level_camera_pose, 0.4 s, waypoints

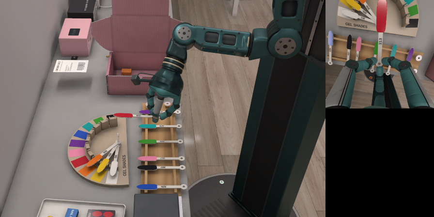R 5 785 918, -21 98 -4, 28 10 96, 14, tips 0 -17 152, 12 7 153, -13 7 152. Base. Camera 897, 2 64 77, 100 -3 0
R501696480479598496528510596014t500500500i500500500m500500500 B500500500

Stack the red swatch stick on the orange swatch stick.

R479698474490599498502503600000t500503499i496497498m504498498
